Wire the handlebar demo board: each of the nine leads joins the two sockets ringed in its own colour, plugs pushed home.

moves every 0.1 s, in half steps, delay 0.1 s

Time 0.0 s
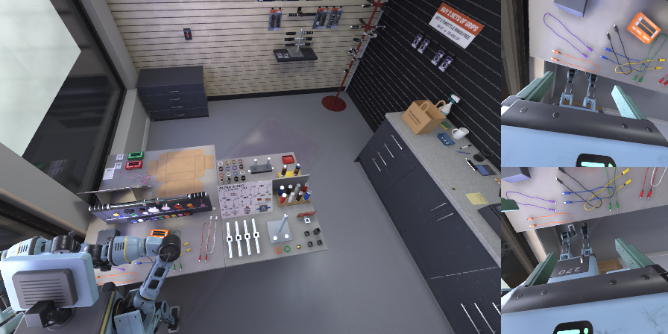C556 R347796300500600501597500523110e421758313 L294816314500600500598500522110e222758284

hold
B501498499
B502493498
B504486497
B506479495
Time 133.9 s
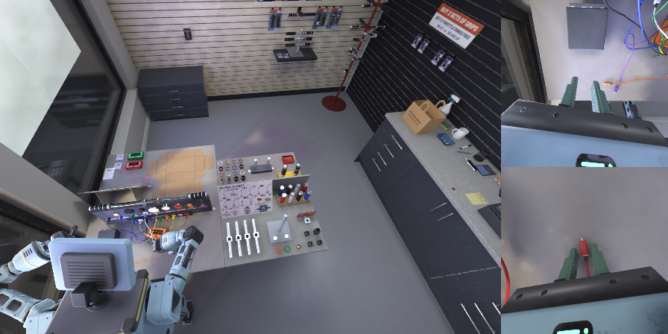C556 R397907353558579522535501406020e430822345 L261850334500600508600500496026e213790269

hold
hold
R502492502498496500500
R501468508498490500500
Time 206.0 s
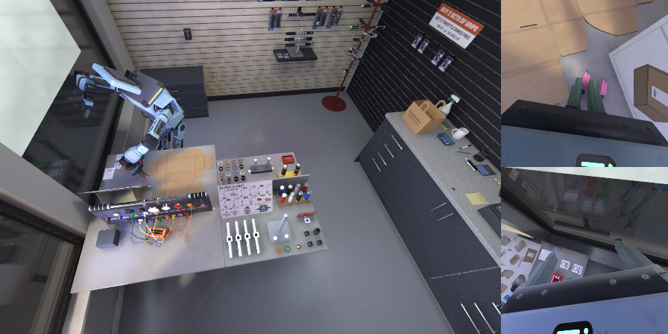C556 R182791573448575459438500579109e159765652 L287895496557579477463499407012e320809523

L498380500499520494500
L496374498497528492500
L494368497495536490500
L492366497495538490500
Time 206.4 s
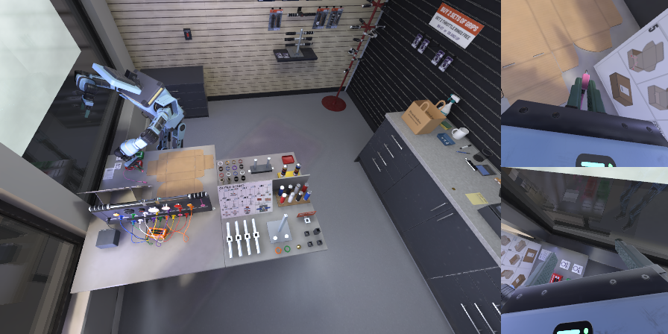C556 R182791573448575459438500579109e159765652 L286869496555576465448499415012e326792522

L492366497495538490500
L492364497493540493500e532418519
L492364497493540493500
L492366497493540493500
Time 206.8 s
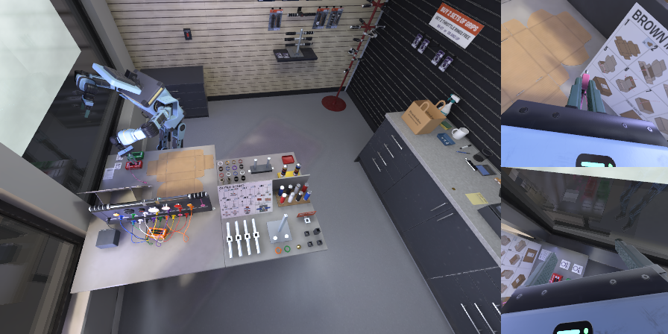C556 R182791573448575459438500579109e159765652 L284836495544570444422499437012e334775526

L492368497491540493500
L490364497489540495500
L488366499492540497500e546444533
L488366499492540497500e544448535
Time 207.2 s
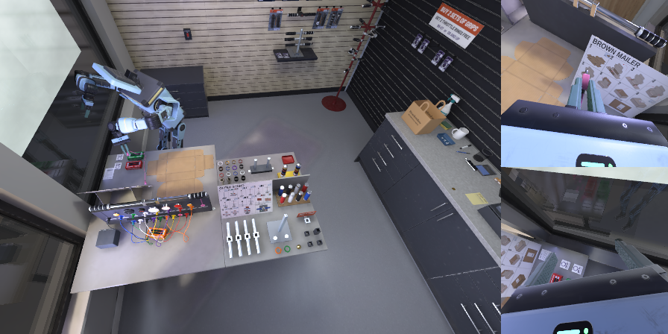C556 R182791573448575459438500579109e159765652 L282807495528564429407499463012e344762532

L488366499490540497500
L482368504488540499500
L479380510490540499500
L472388519490542499500
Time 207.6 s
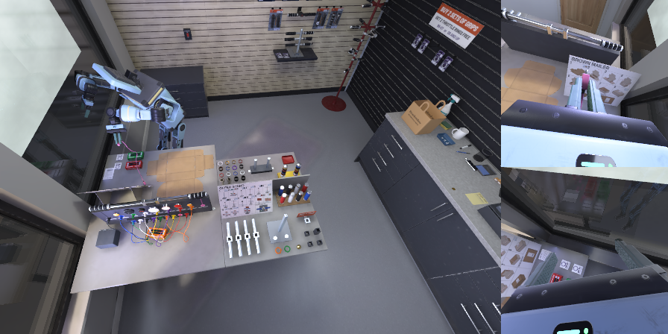C556 R183791573448575459438500579109e159765652 L278779496506558419400499492012e352755539

L465398530488542499500e517496508
L458414541488540501500e503510494
L453428545490540501500e497506494
L449440550490538503500e491502495
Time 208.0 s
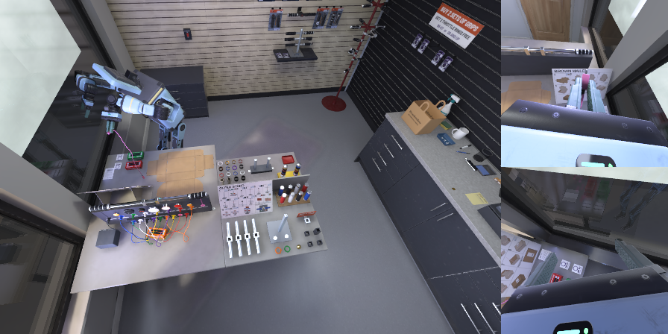C556 R182791573448575459438500579109e159765652 L270760504480552417403500523012e354755539

L448450556490536503500e487502495
L446458558490536503500e481500496
L448460558492534503500e479504492
L459466549494528505500e481502494
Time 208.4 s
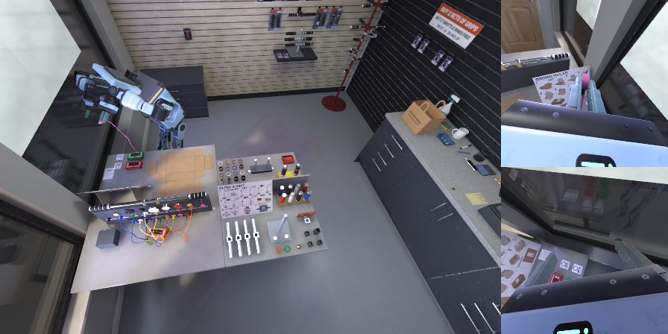C556 R182791573448575459438500579109e159765652 L260751515460546421411500545012e350755538

L469480533496520502500
L484488518
L494496505500504502500
hold
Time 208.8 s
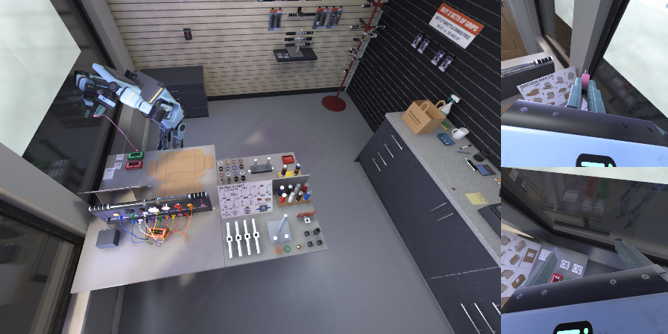C556 R182791573448575459438500579109e159765652 L254747521450543425417500556012e349755538

L502502500500500500500
hold
L500500500
hold
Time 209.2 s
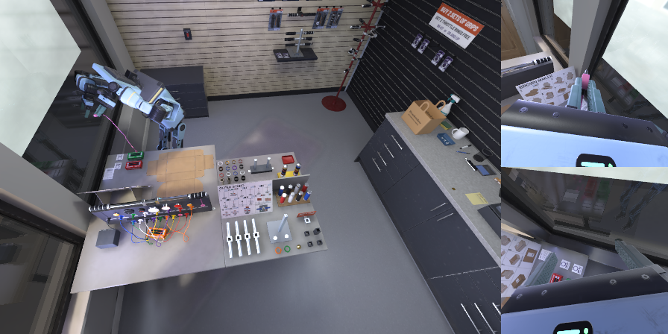C556 R182791573448575459438500579109e159765652 L254747521450543425417500556012e349755538

hold
hold
hold
hold
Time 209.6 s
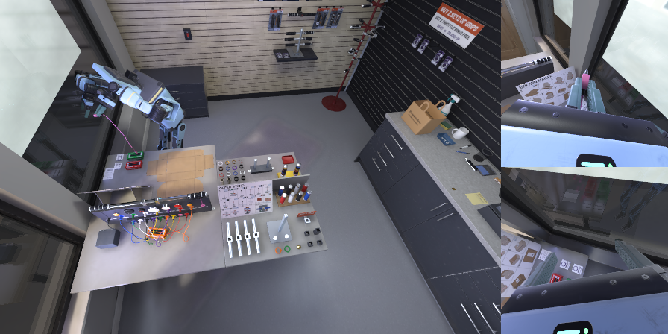C556 R182791573448575459438500579109e159765652 L254747521450543425417500556012e349755538

hold
hold
hold
hold
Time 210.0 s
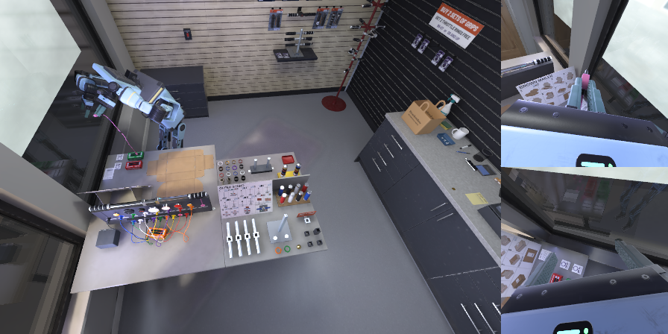C556 R182791573448575459438500579109e159765652 L254747521450543425417500556012e349755538

hold
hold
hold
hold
